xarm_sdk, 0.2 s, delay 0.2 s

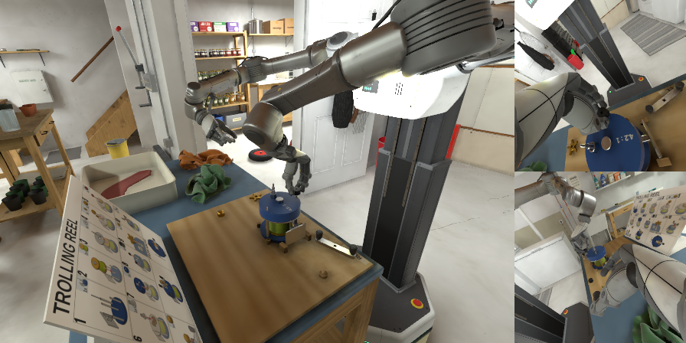R 537 -292 212, -71 41 -57, 50 87 0, 21, tips 15 24 122, 17 77 124, 7 47 80, -11 43 71. L 492 50 148, 0 0 -100, 97 26 0, 18, tips 16 -33 134, 25 -67 135, 7 -67 135, -11 -47 60. Base. Camera 852 558 498, -39 -82 -43, -89 44 -4
right.set_servo_cartesian([537.4, -292.2, 211.6, 179.8, -55.0, 150.2])
right.set_gripper_position(175)
right.move_thumb(15.4, 24.5, 122.0)
right.move_index(16.9, 77.1, 123.8)
right.move_middle(6.7, 47.1, 79.9)
right.move_ring(-10.9, 43.3, 71.3)
left.set_servo_cartesian([491.8, 49.9, 147.7, -179.9, 0.1, 104.9])
left.set_gripper_position(144)
left.move_thumb(15.7, -33.2, 133.8)
left.move_index(25.4, -67.2, 135.0)
left.move_middle(6.7, -66.7, 135.2)
left.move_ring(-10.7, -46.9, 60.2)
base.move(0.0, 0.0, 0.0)

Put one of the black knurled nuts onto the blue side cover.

right.set_servo_cartesian([537.3, -292.0, 211.7, 179.9, -55.0, 150.2])
right.move_thumb(15.9, 24.3, 122.1)
right.move_index(17.0, 77.4, 123.8)
right.move_middle(6.7, 47.1, 80.0)
right.move_ring(-10.9, 43.9, 71.2)
left.set_servo_cartesian([491.1, 49.2, 135.5, -179.3, -0.1, 104.9])
left.set_gripper_position(22)
left.move_thumb(14.7, -44.2, 130.8)
left.move_index(24.6, -62.4, 133.5)
left.move_middle(6.5, -61.2, 133.2)
left.move_ring(-10.7, -46.3, 60.3)
